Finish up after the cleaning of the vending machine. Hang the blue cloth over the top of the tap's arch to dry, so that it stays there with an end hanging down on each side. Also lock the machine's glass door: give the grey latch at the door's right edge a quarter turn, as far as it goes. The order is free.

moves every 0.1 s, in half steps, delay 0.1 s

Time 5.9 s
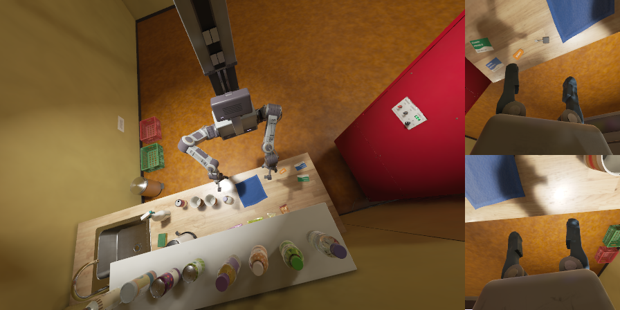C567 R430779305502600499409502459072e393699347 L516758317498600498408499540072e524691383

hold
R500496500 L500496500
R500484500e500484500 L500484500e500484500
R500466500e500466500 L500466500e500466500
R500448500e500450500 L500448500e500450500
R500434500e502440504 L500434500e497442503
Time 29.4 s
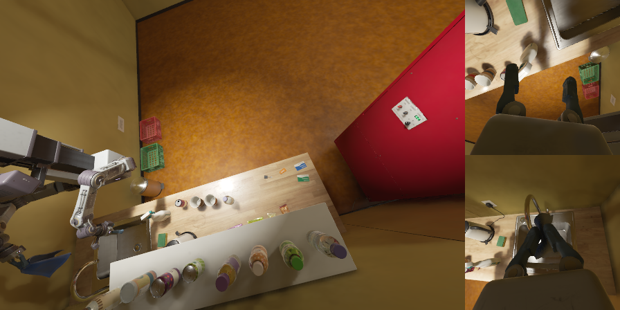C567 R174696179534559427410500457005e126681265 L275731225498600498408499540072e282665291

hold
hold
hold
hold
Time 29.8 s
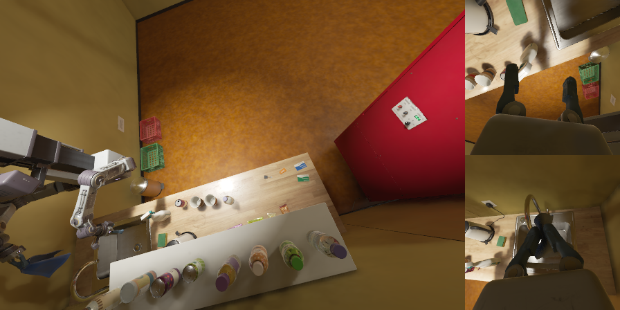C567 R174696179534559427410500457005e126681265 L275731225498600498408499540072e282665291

hold
hold
hold
hold
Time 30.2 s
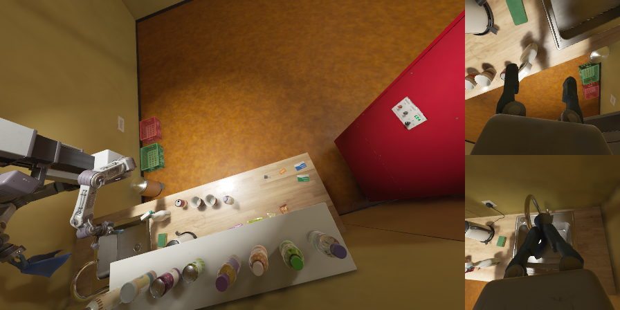C567 R174696179534559427410500457005e126681265 L275731225498600498408499540072e282665291

hold
hold
hold
hold
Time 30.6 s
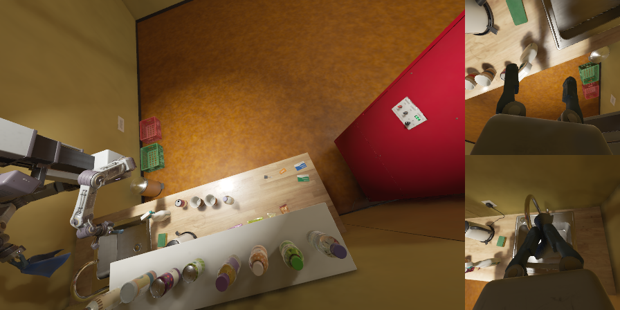C567 R174696179534559427410500457005e126681265 L275731225498600498408499540072e282665291

hold
hold
hold
hold
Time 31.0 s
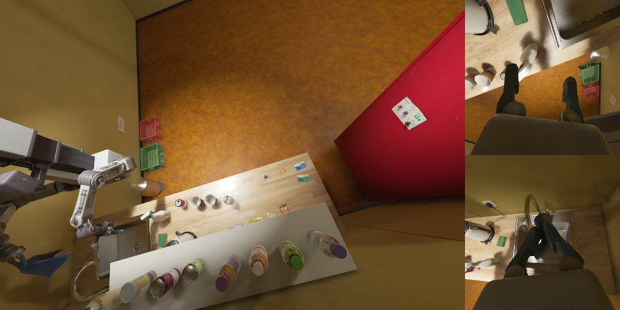C567 R174696179534559427410500457005e126681265 L275731225498600498408499540072e282665291

hold
hold
hold
hold
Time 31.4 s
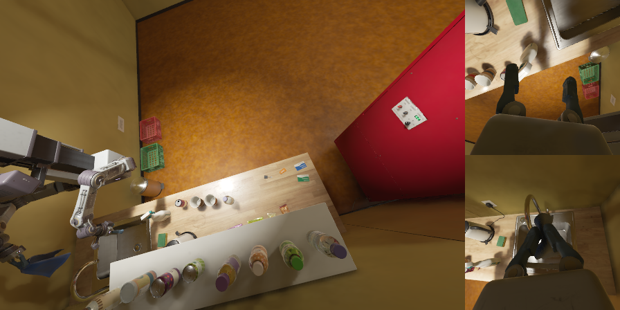C567 R174696179534559427410500457005e126681265 L275731225498600498408499540072e282665291

hold
hold
hold
hold
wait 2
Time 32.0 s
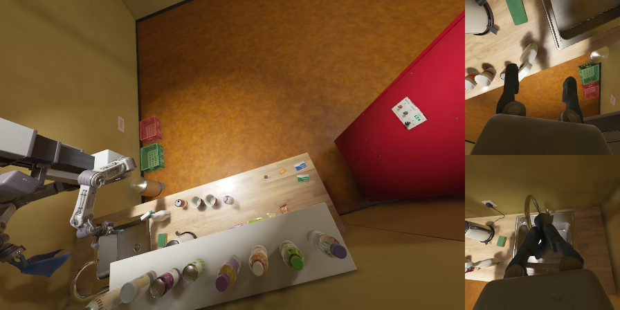C567 R174696179534559427410500457005e126681265 L275731225498600498408499540072e282665291

hold
hold
hold
hold
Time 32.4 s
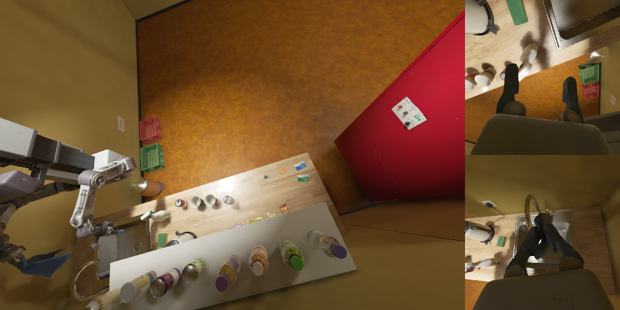C567 R174696179534559427410500457005e126681265 L275731225498600498408499540072e282665291

hold
hold
hold
hold
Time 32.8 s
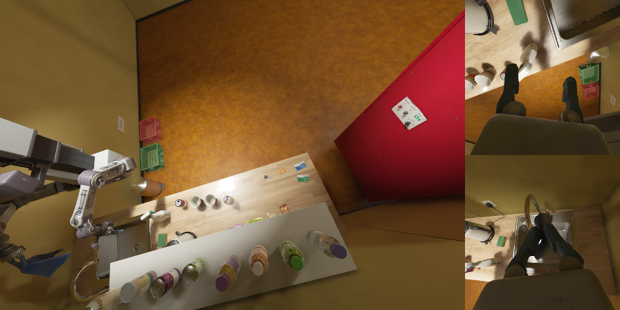C567 R174696179534559427410500457005e126681265 L275731225498600498408499540072e282665291

hold
hold
hold
hold
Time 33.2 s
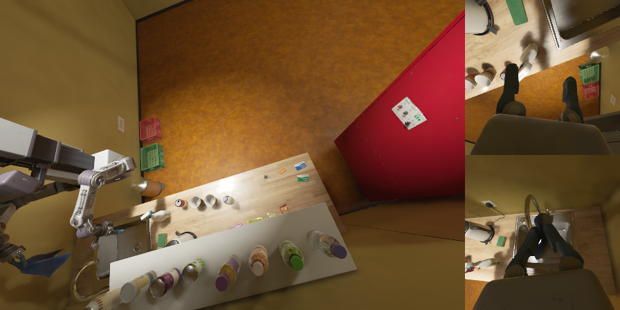C567 R174696179534559427410500457005e126681265 L275731225498600498408499540072e282665291

hold
hold
hold
hold
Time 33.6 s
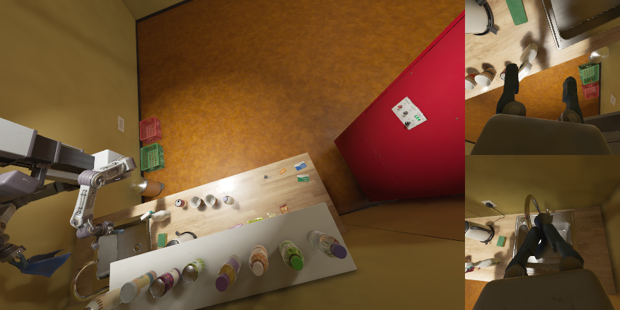C567 R174696179534559427410500457005e126681265 L275731225498600498408499540072e282665291

hold
R519516461
R537532423501498501500
R555546391
R560552379503498500500
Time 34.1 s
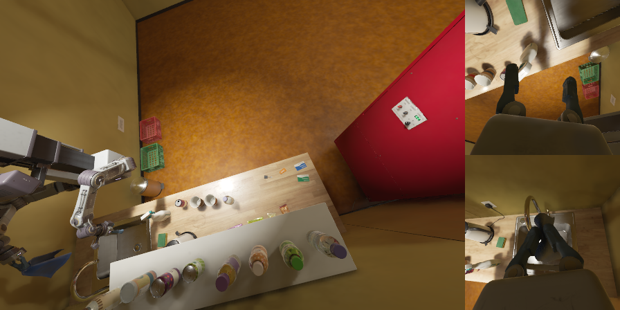C567 R176697174534560427410500457005e129680262 L275731226498600498408499540072e282665291

R564554377503498500500
R566552382503498500500
R574542397
R580534416
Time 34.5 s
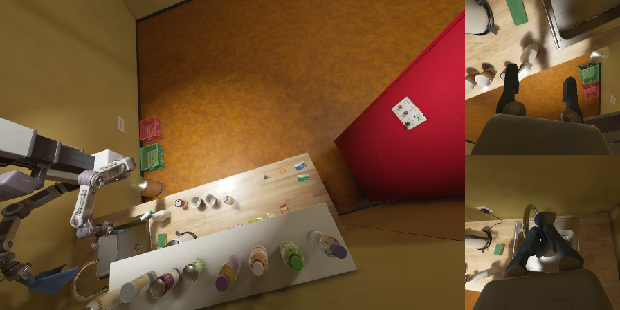C567 R186706155535562429410500456005e145682249 L275731225498600498408499540072e282665291

R590524441
R594520464
R594518485
R591520501
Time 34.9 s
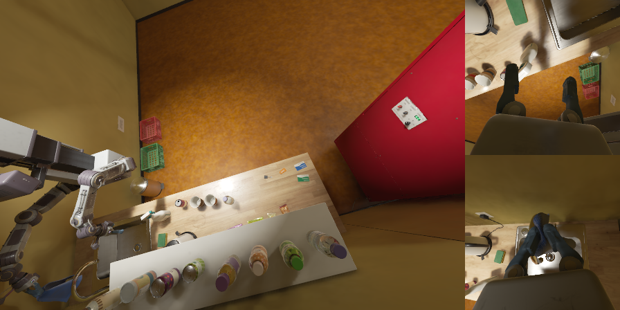C567 R197710145535562430410500455005e165687240 L275731225498600498408499540072e282665291

R584522511
R579524517
R573530520
R569534519
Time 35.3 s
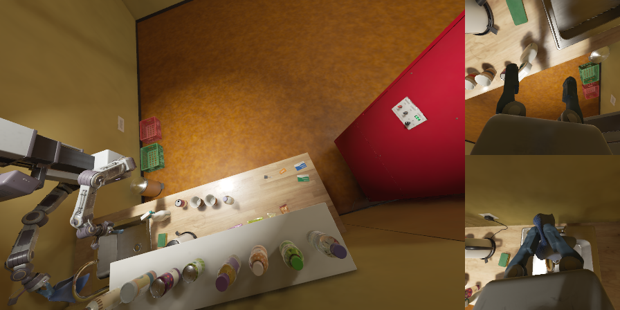C567 R211713144535562429410500456005e173689239 L275731225498600498408499540072e282665291

R565538518
R560542517
R555546517
R549550514
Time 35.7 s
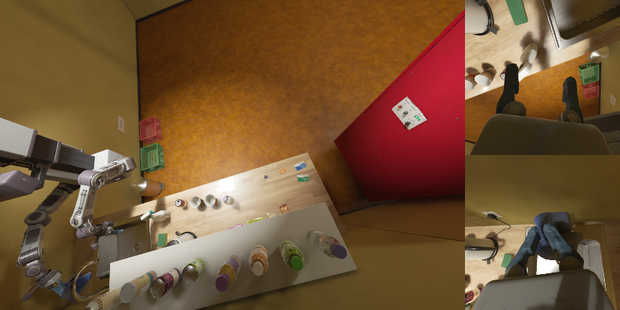C567 R223719147535561429410500456005e176690239 L275731225498600498408499540072e282665291

R540554512
R535558509
R523560507
R514562505
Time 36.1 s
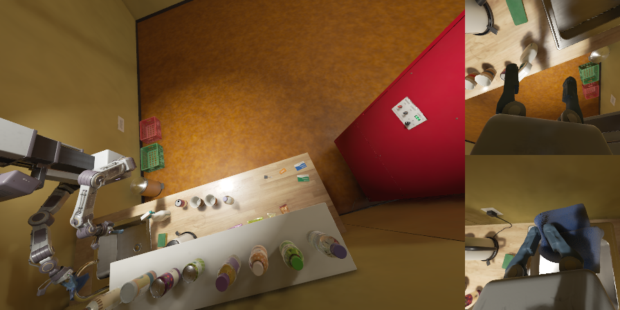C567 R229726149535561429410500456005e178693238 L275731225498600498408499540072e282665291

R506560503
R500556500
R499540499
hold
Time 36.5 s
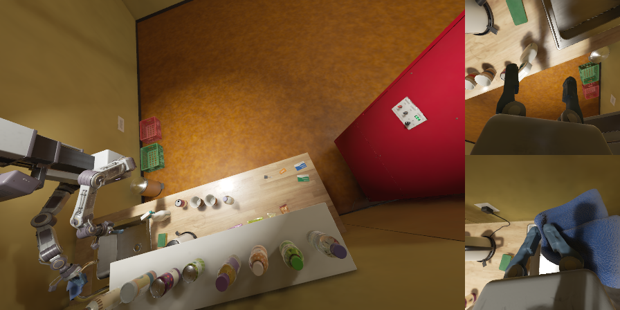C567 R232737150535561429410500456005e177697236 L275731225498600498408499540072e282665291

hold
hold
hold
hold
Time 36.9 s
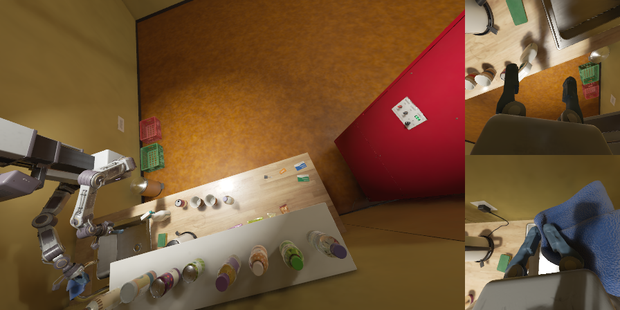C567 R232740150535561429410500456005e177698236 L275731225498600498408499540072e282665291

hold
hold
hold
hold
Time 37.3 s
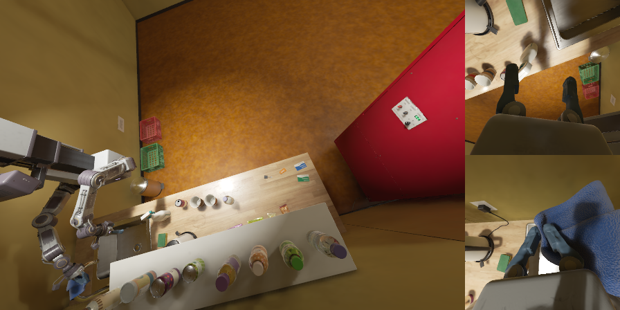C567 R232740150535561429410500456005e177698236 L275731225498600498408499540072e282665291

hold
hold
hold
hold
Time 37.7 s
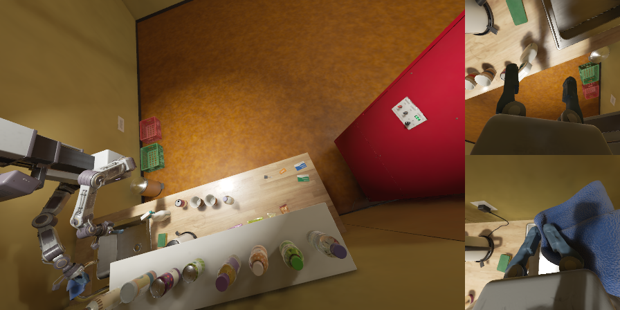C567 R232740150535561429410500456005e177698236 L275731225498600498408499540072e282665291

hold
hold
R500500500500500500537
hold
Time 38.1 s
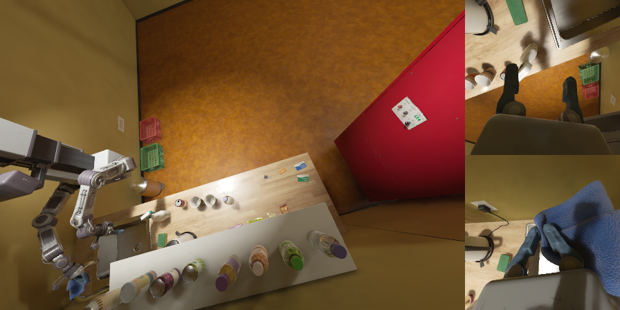C567 R232740150535561429410500456005e177698236 L275731225498600498408499540072e282665291

hold
hold
hold
hold
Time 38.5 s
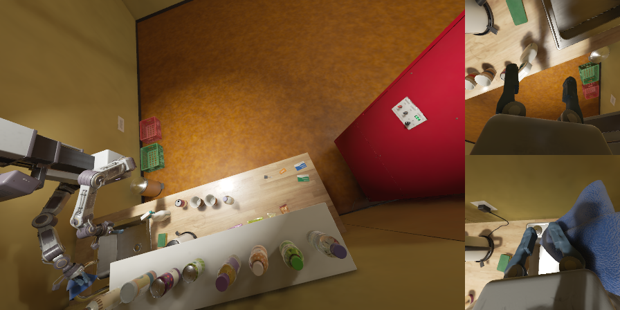C567 R232740150535561429410500456024e177698236 L275731225498600498408499540072e282665291

hold
hold
R502496504
R502486515
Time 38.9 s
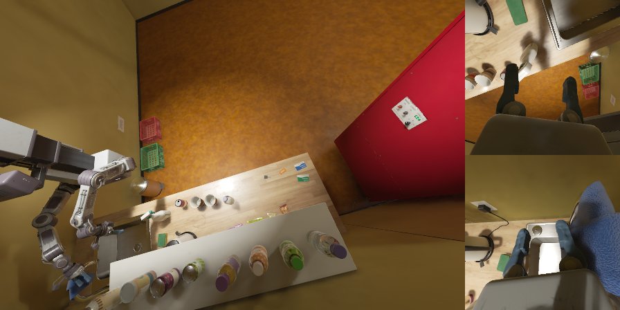C567 R232740150535561429410500456042e177698236 L275731225498600498408499540072e282665291

R503472532
R496456553
R483446570500498500500
R461444583497496500500
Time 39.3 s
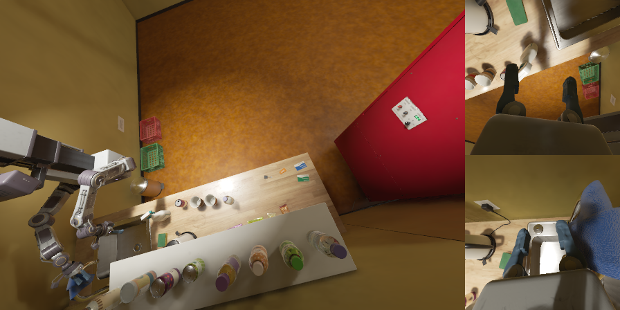C567 R232736154535561429410500456042e174694237 L275731225498600498408499540072e282665291

R441446592
R429450595496494499500
R422452596
R419454597497494497500
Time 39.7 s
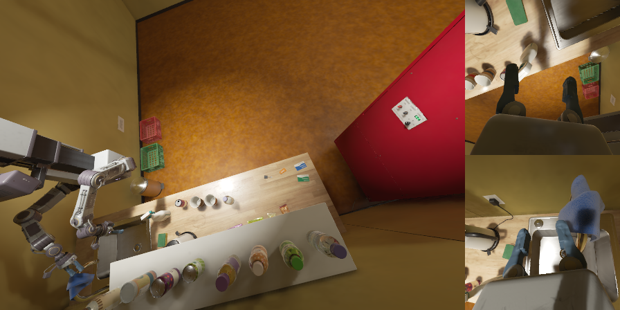C567 R225728167537560429411500454042e158686242 L275731225498600498408499540072e282665291

R419454597497494497500
R420456595497494497500
R422458594
R428462586499496499500
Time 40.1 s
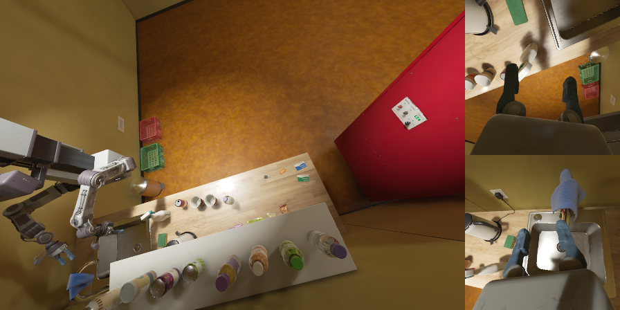C567 R214721181539558428412500452042e140683251 L275731225498600498408499540072e282665291

R440468573
R461478546
R480490522500498500500
hold
